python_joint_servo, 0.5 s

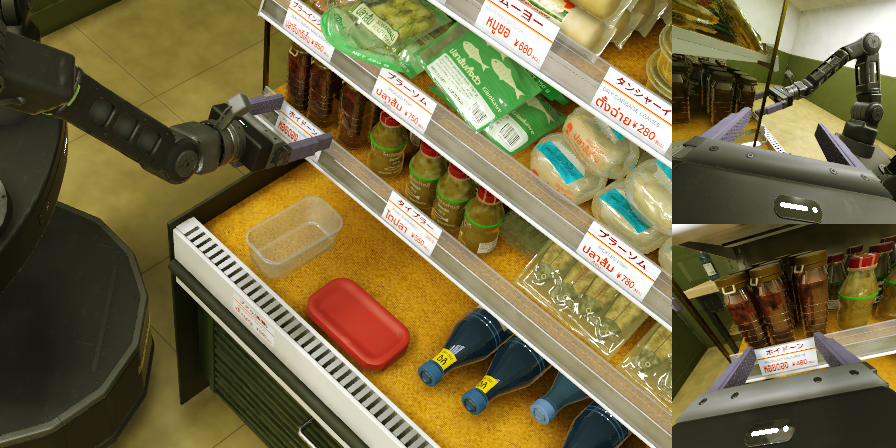R joints -15 17 -9 131 127 35 15, 563 7 251, 67 67 -34, 71 -71 0, 100. L joints -86 -46 -97 105 19 76 80, 439 219 335, 11 -99 -11, -99 -11 5, 110. Torso joints 312. Camera 568 -1168 1392, 4 65 -76, 100 3 8
right.servo_j([-0.260, 0.304, -0.151, 2.289, 2.213, 0.603, 0.269])
right.gripper.move(0.100)
left.servo_j([-1.499, -0.795, -1.695, 1.826, 0.326, 1.323, 1.400])
left.gripper.move(0.110)
torso.move(0.312)

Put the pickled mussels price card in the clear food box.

right.servo_j([-0.247, 0.300, -0.123, 2.271, 2.200, 0.576, 0.417])
right.gripper.move(0.096)
left.servo_j([-1.500, -0.795, -1.696, 1.825, 0.326, 1.323, 1.401])
